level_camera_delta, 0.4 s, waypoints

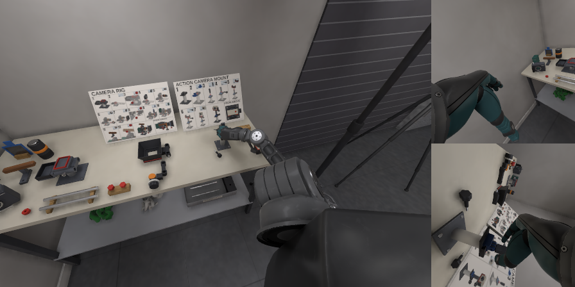R 40 593 672, -27 33 90, -96 -5 -27, 19, tips 15 23 124, 15 71 125, 6 43 74, -10 40 66. L -476 295 -128, -12 98 16, 98 14 -12, 96, tips 15 12 123, 21 -106 124, 4 -106 125, -13 -107 122. Base. Head -86 46. Camera 1570, 0 72 69, 100 0 0

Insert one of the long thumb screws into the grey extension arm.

R509472453471515506507t500496500i500504500m500500500r500501500 L500500500 B500500500 E501500
